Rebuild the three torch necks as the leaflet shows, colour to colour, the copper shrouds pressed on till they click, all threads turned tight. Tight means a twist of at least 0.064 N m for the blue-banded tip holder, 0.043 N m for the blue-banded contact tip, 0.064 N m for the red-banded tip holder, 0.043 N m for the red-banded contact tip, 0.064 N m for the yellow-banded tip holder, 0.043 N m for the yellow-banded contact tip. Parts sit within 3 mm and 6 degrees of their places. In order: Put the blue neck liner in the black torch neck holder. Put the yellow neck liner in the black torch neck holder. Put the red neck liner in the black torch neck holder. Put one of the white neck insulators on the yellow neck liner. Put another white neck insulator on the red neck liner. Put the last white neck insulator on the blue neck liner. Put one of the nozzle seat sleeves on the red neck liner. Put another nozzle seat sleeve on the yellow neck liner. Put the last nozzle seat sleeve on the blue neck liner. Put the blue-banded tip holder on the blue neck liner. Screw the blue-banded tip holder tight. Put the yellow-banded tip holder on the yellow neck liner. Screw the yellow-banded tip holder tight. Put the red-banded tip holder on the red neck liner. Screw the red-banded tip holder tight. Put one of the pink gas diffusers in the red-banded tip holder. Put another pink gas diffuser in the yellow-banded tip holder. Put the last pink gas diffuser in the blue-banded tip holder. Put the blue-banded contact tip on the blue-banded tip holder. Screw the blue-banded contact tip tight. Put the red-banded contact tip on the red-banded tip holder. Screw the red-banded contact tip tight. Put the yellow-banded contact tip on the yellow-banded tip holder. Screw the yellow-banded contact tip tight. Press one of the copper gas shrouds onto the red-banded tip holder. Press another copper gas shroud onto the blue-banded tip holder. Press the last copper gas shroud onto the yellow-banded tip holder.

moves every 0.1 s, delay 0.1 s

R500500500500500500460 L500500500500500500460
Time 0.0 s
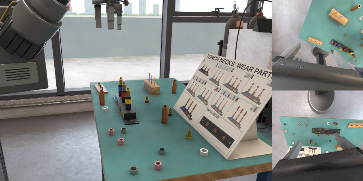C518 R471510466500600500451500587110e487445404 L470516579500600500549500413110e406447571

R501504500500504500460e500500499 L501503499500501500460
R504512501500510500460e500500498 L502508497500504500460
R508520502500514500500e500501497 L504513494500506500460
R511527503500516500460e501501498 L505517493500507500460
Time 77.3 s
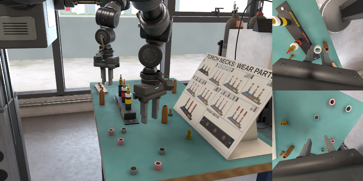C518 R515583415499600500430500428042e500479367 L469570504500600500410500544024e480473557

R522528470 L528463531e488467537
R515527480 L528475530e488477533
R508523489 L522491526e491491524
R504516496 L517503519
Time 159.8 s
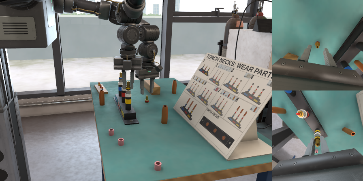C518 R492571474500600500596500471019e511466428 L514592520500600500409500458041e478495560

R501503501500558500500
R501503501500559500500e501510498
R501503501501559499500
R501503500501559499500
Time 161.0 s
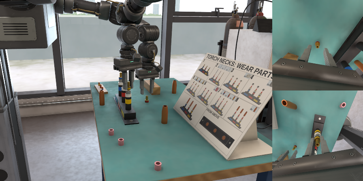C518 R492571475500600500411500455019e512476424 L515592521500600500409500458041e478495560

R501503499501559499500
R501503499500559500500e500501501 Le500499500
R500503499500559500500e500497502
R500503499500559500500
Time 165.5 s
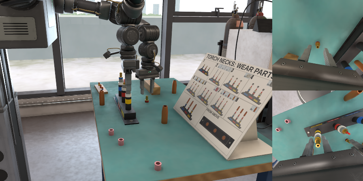C518 R492572474500600500479500598029e509461431 L515592521500600500409500458041e478495560

hold
hold
R499500500500500500484
hold
hold
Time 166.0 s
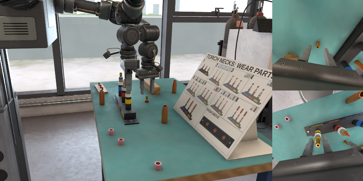C518 R492572474500600500478500597028e509461431 L515592521500600500409500458041e478495560

hold
hold
hold
R500500500500513500500
R500500500500535500500
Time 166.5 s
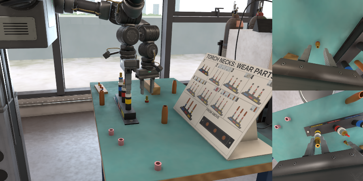C518 R492572474500600500479500598019e509461431 L515592521500600500409500458041e478495560

R500500500500553500500
R500500499500559500500e502507496
R500500499500560500500
R500500499500561500500
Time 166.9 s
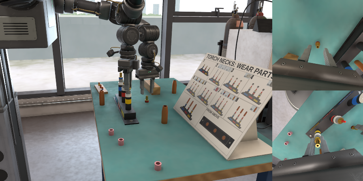C518 R492572475500600500546500589019e510464429 L515592521500600500409500458041e478495560

R500500499500561500500
R500500499500561500500e502507494
R500500498500561500500
R500500498500561500500
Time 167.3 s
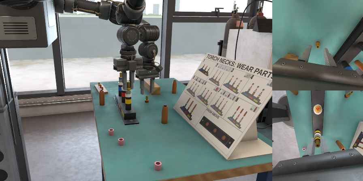C518 R492572475500600500597500526019e511468427 L515592521500600500409500458041e478495560

R499500498500560500500e501506497
R499500498500560500500
R499500498500560500500
R499500498500561500500
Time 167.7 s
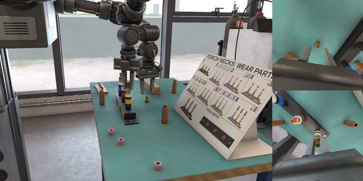C518 R493572475500600500585500447019e511471426 L515592521500600500409500458041e478495560

R498500498500561500500
R498500499500561500500e501508497
R498500499500561500500
R498500499500561500500e501505498
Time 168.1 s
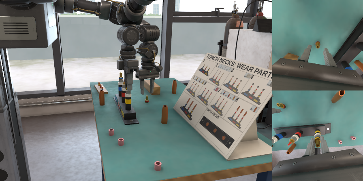C518 R493572474500600500518500402019e512474424 L515592521500600500409500458041e478495560

R498500499500561500500
R498500499500561500500
R498500500501561500500
R498500500501561500500e501505497
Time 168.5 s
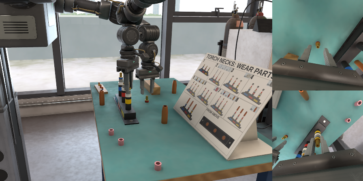C518 R493572474501600500439500421019e512477423 L515592521500600500409500458041e478495560

R498500500501561500500e500494501
R499500500500561500500
R499500500500560500500e500500500 Le500500501
R499500500501561500500
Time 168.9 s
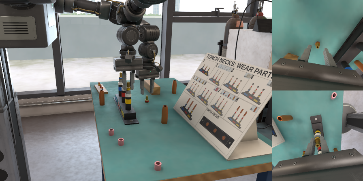C518 R492572474501600500400501491019e512476424 L515592520500600500409500458041e478495560

R499500500501561500500
R499500500501561500500e500505498 Le500499500
R500500500500549500500e500498501
R500500500500527500500
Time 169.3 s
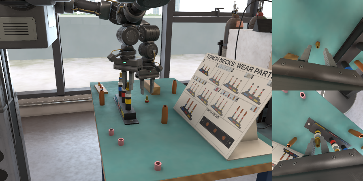C518 R492572474500600500425500567019e512478423 L515592521500600500409500458041e478495560

hold
R500500500500501500500
hold
hold
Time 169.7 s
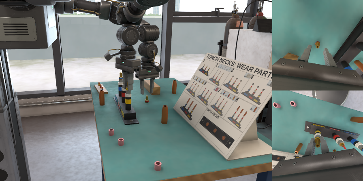C518 R492572474500600500436500577019e512478423 L515592520500600500409500458041e478495560

R500500500500500500510
hold
hold
hold
R500500500500496500500
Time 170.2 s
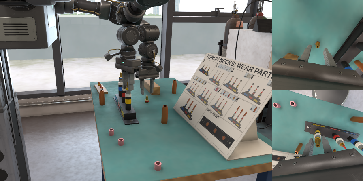C518 R492572474500600500436500577029e512478423 L515592521500600500409500458041e478495560

R500500500500477500500
R500500500500456500500e500494501
R500500500500443500500
R499499500500439500500e499489504
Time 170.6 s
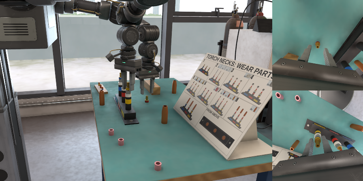C518 R492572474500600500411500546029e512476424 L515592521500600500409500458041e478495560

R499500500499439500500
R500499500500439500500
R500500500500439500500
R500499500500440500500e499491503
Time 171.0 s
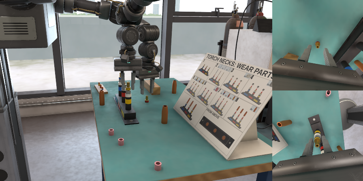C518 R492572474500600500406500466029e512473424 L515592521500600500409500458041e478495560

R500500500499439500500
R500500500500439500500
R500500500500439500500
R500499500500439500500e498490505
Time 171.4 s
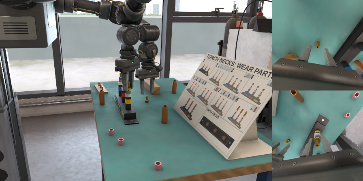C518 R492572474500600500462500408029e511470426 L515592521500600500409500458041e478494560

R500499500500439500500
R500500500500439500500
R499500500500439500500
R499500500500439500500e498490505
